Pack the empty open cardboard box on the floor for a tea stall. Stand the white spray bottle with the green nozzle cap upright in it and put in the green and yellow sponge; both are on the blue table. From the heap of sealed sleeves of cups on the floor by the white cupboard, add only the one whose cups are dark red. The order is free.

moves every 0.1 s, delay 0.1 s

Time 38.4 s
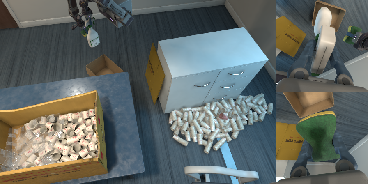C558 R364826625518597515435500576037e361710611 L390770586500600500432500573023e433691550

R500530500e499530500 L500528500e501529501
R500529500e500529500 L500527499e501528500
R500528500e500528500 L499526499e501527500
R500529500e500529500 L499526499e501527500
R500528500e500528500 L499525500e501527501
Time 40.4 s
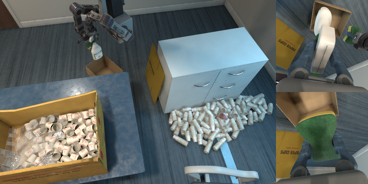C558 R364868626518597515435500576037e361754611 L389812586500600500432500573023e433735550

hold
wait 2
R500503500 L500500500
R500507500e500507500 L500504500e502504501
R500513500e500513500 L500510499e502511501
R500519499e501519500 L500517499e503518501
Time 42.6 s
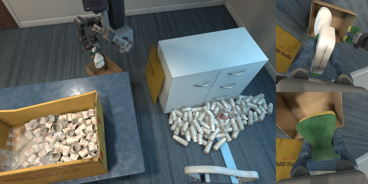C558 R364902626518597515435500576037e360787611 L389845586500600500432500573023e433768550

R500528500e500528500 L500526500e501528501
R500528500e500528500 L500526500e502528500
R500529500e500529500 L500526500e501528500
R500529500e500529500 L500526500e501528500
R500527500e501527500 L499525500e502527501
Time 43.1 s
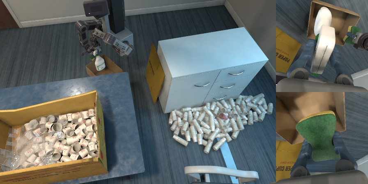C558 R364912626518597515435500576037e360798611 L390856586500600500432500573023e433779550

R499523500e503523502 L499521500e504526501
R499517500e503517502 L499515500e504521501
L500508500e503514500
R499505499 Le501506500
hold
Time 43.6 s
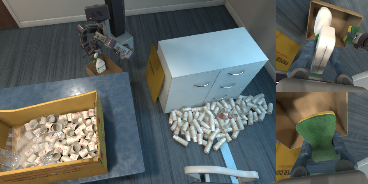C558 R364921626518597515435500576037e361807611 L389865586500600500431500573023e433788550

hold
hold
hold
R508513497497499503500 L504512501
R517527494494498506500e494524488 L509527503
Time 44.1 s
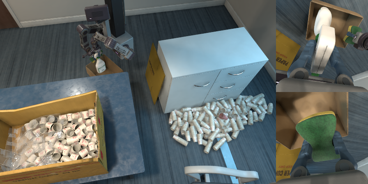C558 R364921625518597515435500576037e361807611 L390865586500600500431500573023e433789550

R527543491491496510500e490543481 L515545504
R535553490488495513500e487560480 L519557506
R537560491487494514500e485575482 L519565506
R536564494487494514500e485587489 L517569507
R530567495490496510500 L513570507
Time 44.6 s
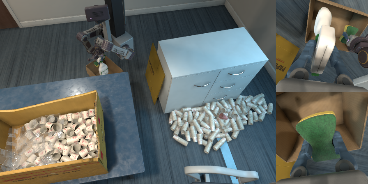C558 R374939622503600504431499573037e357824605 L395885587500600500431500573024e426795548

R523571497 L510570507
R516574498 L508571506
R510575499 L506571505e465558509
R506575500 L504571505e468572502
R504575500 L504571505e475581494
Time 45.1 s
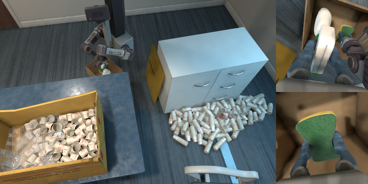C558 R382968621497600497429500571037e358857604 L398914590500600500431500573023e412812553

R503575500 L504572505e483585494
R504574500 L505570504
R504565500 L505562504e500576496
R503555500 L504550503e505563496
R501541500 L503537502e508552494
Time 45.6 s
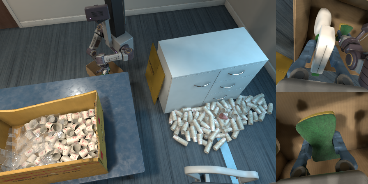C558 R383996621497600497429500571037e366881613 L399941592500600500431500573023e405843551

R500531499 L502528500e509540496
R499525499 L501523500e509533496
R499522499 L500520500e509529497
R500519500 L500517500e509525497
R500515500 L500513500
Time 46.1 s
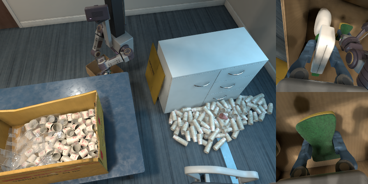C558 R383999621496600497429500571037e374893620 L400953592500600500431500573023e408860550

R500509500
L500503500
hold
hold
R500501500
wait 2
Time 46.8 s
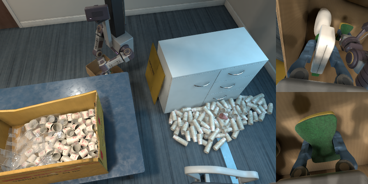C558 R384999621496600497429500571037e377896624 L400956592500600500431500573023e410865549

R500501500500500500535 L499501499500500501538
hold
hold
hold
R500500500
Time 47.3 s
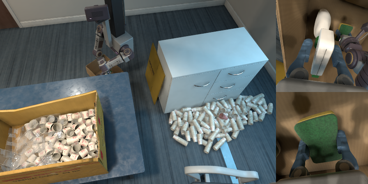C558 R384999621496600497429500571057e378896624 L400956592499600500431500573042e410865549

hold
hold
L500500500
R500498500 L500499500500500499511
R500490500 L500493500
R500479500 L500485500
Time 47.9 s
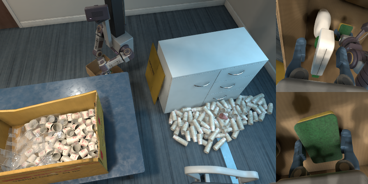C558 R384999621496600497429500571072e378896624 L400956592500600500431500573061e410865549

R498464499 L500476499
R497451499 L500470498
R497440499 L500466496
R497432500 L501464494
R497428500 L503460492502501498500
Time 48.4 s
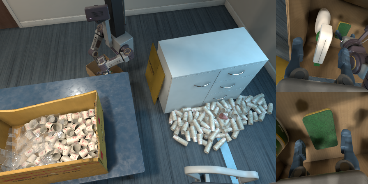C558 R383998621496600496429500571072e368885615 L400947592500600500431500573072e409859547

R497426500 L504457489504501496500e505473474
R496425500 L504454486505502494500e508472471
R496425500 L504452483506502493500e509466472
R495425500 L505452482506502492500
R494426499 L505451481506502492500
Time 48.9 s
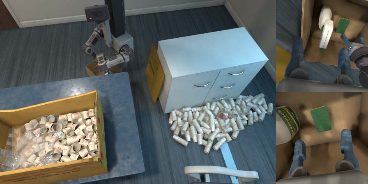C558 R382970621496600496429500571072e358861605 L401931588504600505432499574072e410849538

R491427496501502498500 L506451481506502492500e517460476
R487429492502505497500 L505451481505502493500e519462475
R481432485503508495500 L505451481505502493500e520458481
R475435480504510493500 L505451481505502493500e523459482
R472436478504511492500 L505451481506502492500
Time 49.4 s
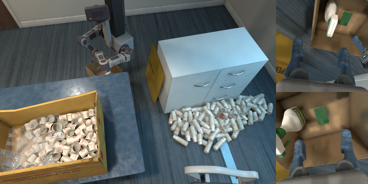C558 R378941619498600498432500574072e355831605 L403912580513598512434500575072e417833528

R471435479504512491500 L505451481506502492500
R472433483505513491500 L505451481506502492500
R474431488505513491500 L505451481506501492500e527464491
R478429494505514491500 L506451481506501492500e527464495
R483427500505514490500 L506451482506501492500e527462499
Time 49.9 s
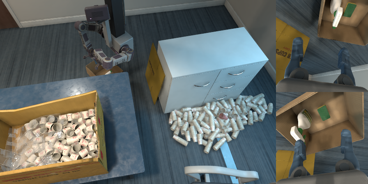C558 R367916612509600503445502584072e356802622 L405893573523596519436500577072e427820522

R489426505506514490500 L505451482506502493500e526463503
R494426510506514490500 L505450482506502493500e524465506
R500426514506514490500 L505450481506502493500e524464511
R504428516506514490500e529479561 L505451481506502493500e521465516
R505437515505512491500e508496565 L504457484505501493500e518467519
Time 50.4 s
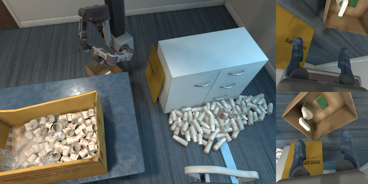C558 R362888614522597507462502592072e367784645 L407874565531592525438500578072e437805523

R503448511504510492500e490509560 L503465487505501494500e514471521
R501465507503507495500e483513542 L502477492
hold
hold
hold
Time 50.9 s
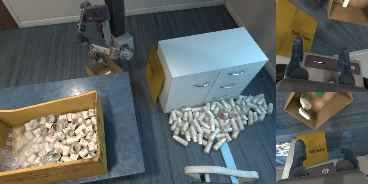C558 R363869618531595507474501597072e367785665 L408861561537588530438499579072e443795528

hold
hold
hold
R500497500 L500497500
R500491500e500492500 L500491500e500492501
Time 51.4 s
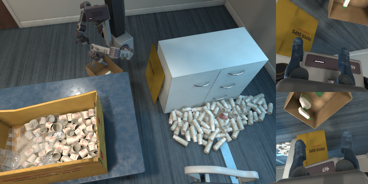C558 R363868618531595508475500597072e366785666 L408861560538588530439499579072e443795529

R500484500e499484500 L500484500e500484501
R500476500e499476499 L499476500e499476500
R500470500e500472500 L499470500e500471501
R500465500e502469501 L500465499e501467503
R500465500e502469501 L500465500e502467503
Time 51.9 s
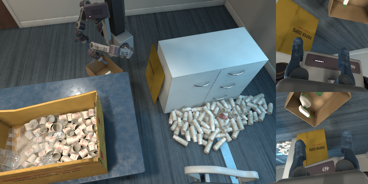C558 R363862618531595508475500597072e366779666 L408854560538588530439499579072e443789529

R500467500e502469500 L500467500e501468502
R500469500e501470499 L500469500e500470501
R500470500e500470499 L500470500e500470500
R500470500e500470500 L500470500e500470500
R500470500e499470499 L500470500e500470500
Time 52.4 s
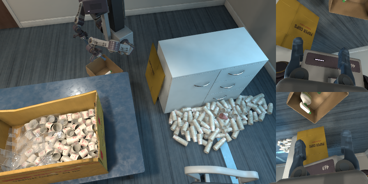C558 R363849618531595508475500597072e367767666 L408841560538588530439499579072e443776530

R500471500e499470499 L500471500e500470500
R500470500e500470499 L500470500e500470500
R500470500e500470500 L500470500e500470500
R500470500e500470500 L500470500e500470500
R500470500e500470500 L500470500e500470500
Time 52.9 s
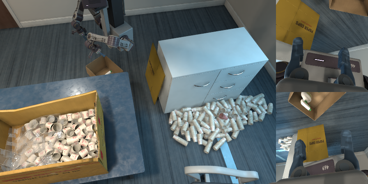C558 R363837618531595508475500597072e367755666 L408830560538588530439499579072e443765530

R500470500e500470500 L500470500e500470500
R500472500e499471499 L500472500e499472499
R500477500e497472497 L500477500e498475497
R500484500e496479497 L500484500e498482497
hold
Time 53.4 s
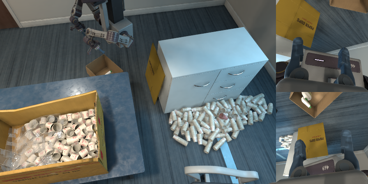C558 R363826618531595508475500597072e367744666 L408819560538588530439499579072e443753530

hold
hold
hold
B500501500
B501503502
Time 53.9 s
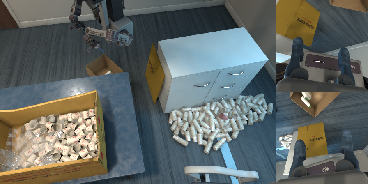C558 R363824618531595508475500597072e366741666 L408817560538588530439499579072e443751529

B502507505
R501500499 B504512508
B505517510
B506521512
B507525515
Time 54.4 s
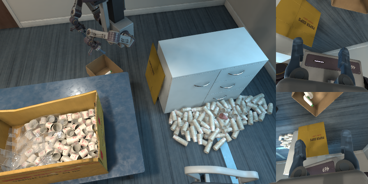C558 R365824611531595509472500596072e367741660 L412817554537588531437499577072e446751525

B508529518
B509534521
B510538524
B511542526
B512545528
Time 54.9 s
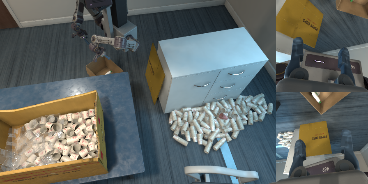C558 R373824590530595511466500594072e371741640 L424817537535588534431499573072e459751511

B513549530
B513552533
B514556535
B515559537
B516562538
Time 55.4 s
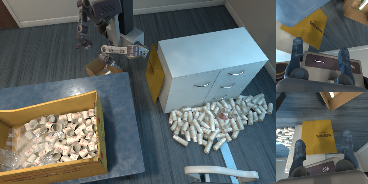C558 R389824558529595515455500589072e381741609 L445817511531588537423499564072e483751490

B516564540
B517567541
B517569543
B518571544
B518573545
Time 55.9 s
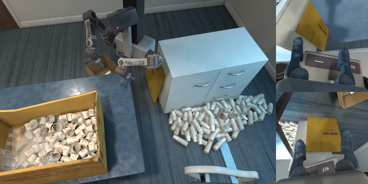C558 R414824520526595519442500582072e398741570 L477816482525588541415499552072e516751467

B518574546
B518576547
B519577547
B519577548
B519577548
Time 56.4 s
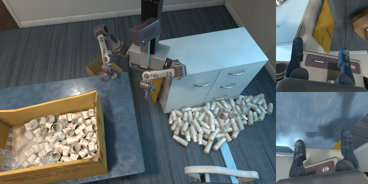C558 R450824482523595523430500571072e425741529 L517816455518588545407499538072e559751446

B519578548
B519578548
B519578548
B519577548
B519576547
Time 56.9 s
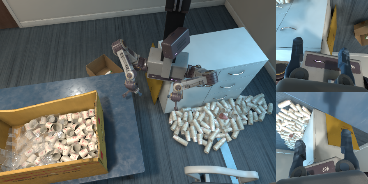C558 R492824449519595526419500558072e460741491 L564816434510588547402499521072e605751433

B518575546
B518574545
B518572545
B518569544
B517567542
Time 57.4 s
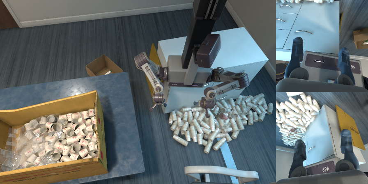C558 R537824425514595529410500544072e499741461 L610816422502588548400499505072e652751428

B516565540
B516563539
B515560537
B515557535
B514554533
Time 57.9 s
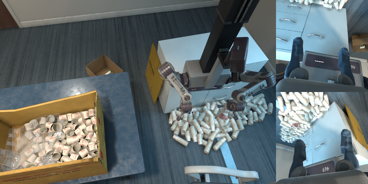C558 R579824411510595531405500531072e536741441 L651816418495588548400499491072e692751430

B513550531
B512546529
B511543527
B511539524
B510535522
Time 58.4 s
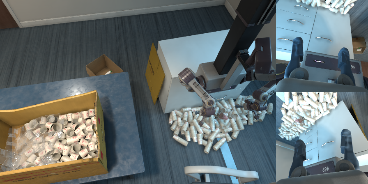C558 R610824404507595532402500521072e566741429 L682816418490588547402499480072e723751435

B508531519
B507527517
B506522514
B505518511
B504513508
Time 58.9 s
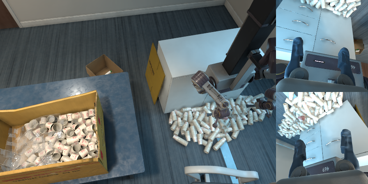C558 R630824402505595532401500515072e585741423 L700816421487588547403499474072e741751440

B503509505
B501504503
hold
hold
hold
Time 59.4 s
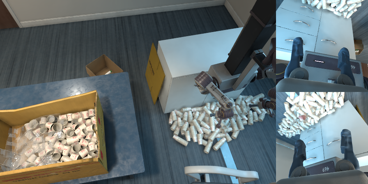C558 R634824401504595532401500513072e590741422 L704816421486588546404499473072e746751441

hold
hold
R500503500 L500503500
R500509500e500509500 L500509500e500509500
R500518500e500518500 L500518500e500518500
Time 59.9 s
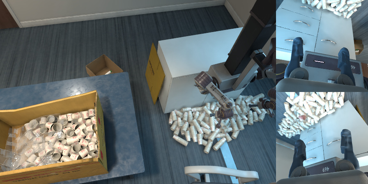C558 R633824401504595532401500513072e590741422 L704817421487588546404499473072e746751441

R500527500e500526500 L500527500e500526500
R500534501e501530497 L500534501e502532498
R500534500e501530497 L500534500e502532498
R500533500e500530498 L500533500e502531498
R500529500e500529500 L500529500e500529500
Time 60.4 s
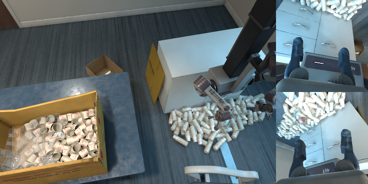C558 R634835401504595532401500513072e591750421 L704828421486587547404499473072e746760440

R500528500e500529501 L500529500e500529500
R500528500e500529501 L500528500e500529500
R500528500e500529500 L500528500e500529500
R500527500e499528501 L500526500e499527501
R500521500e499526504 L500521500e498524503
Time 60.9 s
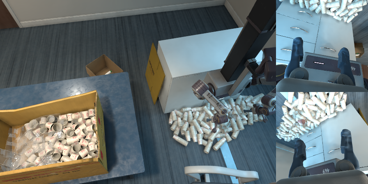C558 R634847401504595532401500513072e591761421 L704839421486588546404499473072e746772440

hold
hold
hold
hold
hold
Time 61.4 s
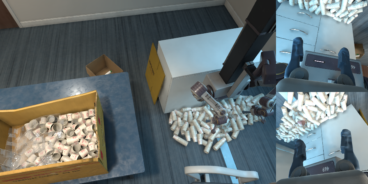C558 R634851401504595532401500513072e590767422 L704843421487588546404499473072e746777441

hold
L500503501
L502513507500496500500
L504525513500492500500
L508540522500487500500
L510551527500484500500
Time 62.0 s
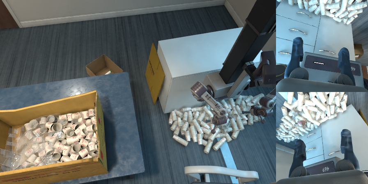C558 R633851401504595532401500513072e590767422 L704846422485588546404499470072e749780441

L511559529499482500500
L512562528499480500500
L513564524499479500500
L514565519499479500500
L515566517499479499500e527545508
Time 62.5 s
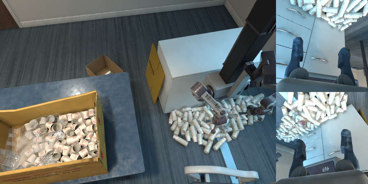C558 R634851401505595532401500513072e590768422 L708868433475588541414500449072e765795442

L516566518499479499500
L517565522499479499500
L517563527499480499500
L516560533499481499500
L514558538499482499500
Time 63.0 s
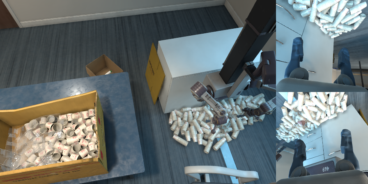C558 R634851401505595532401500513072e590768422 L714894440465588533432500427072e775813447

L511555542499482499500
L508554545499482499500
L506553546499483499500e511539540
L505554545500483499500
L507556542500482499500
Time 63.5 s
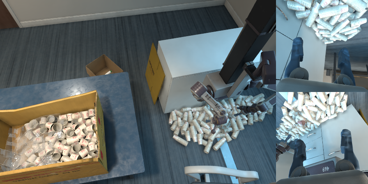C558 R634851401505595532401500513072e590768422 L718916456459588523451500413072e782828459

L509559538500481499500
L511561534499480498500
L512563530499480498500
L511565525498484499500
L509567520498489499500
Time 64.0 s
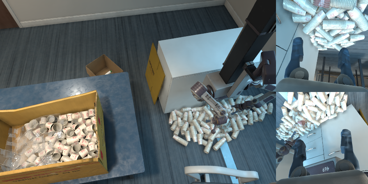C558 R634851401504595532401500513072e590768422 L721939470456589513475501403072e782842469

L507569513498494500500
L503568506499497500500
L501561502
L499549500
L499531499
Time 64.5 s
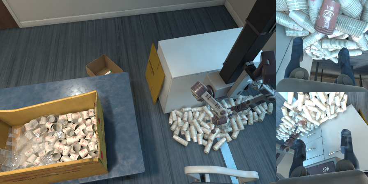C558 R634851401504595532401500513072e590767422 L724966476455589508484501401072e772861466

hold
L500506499
hold
hold
hold
